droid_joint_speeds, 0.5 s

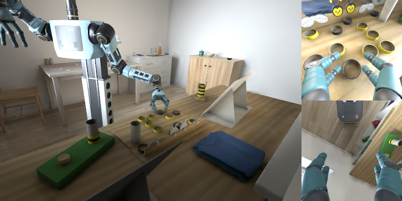R joints 130 1 -114 67 -45 88 146, 474 30 425, 0 0 -100, 0 100 0, 112, tips 19 -66 131, 19 66 131, -19 66 131, -19 -66 131. L joints -37 -8 80 94 87 -59 13, 74 603 40, 70 36 -61, 46 -89 0, 54, tips 19 35 131, 19 -34 131, -19 -34 131, -19 34 131. Torso joints 741. Base. Camera 959 823 478, -88 -28 -39, -32 95 3

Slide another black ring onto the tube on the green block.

[0.00, 0.00, 0.00, 0.00, 0.00, 0.00, 0.00, 0.00, 0.000, 0.000, 0.000, 0.000, 0.000, 0.000, 0.000, 0.000, 0.000, 0.000, 0.000, 0.000, 0.00, 0.01, 0.00, -0.01, 0.00, 0.00, -0.01, 0.58, 0.000, -0.009, 0.000, 0.000, 0.010, 0.000, 0.000, 0.011, 0.000, 0.000, -0.010, 0.000, 0.000, 0.000, 0.000, 0.000]
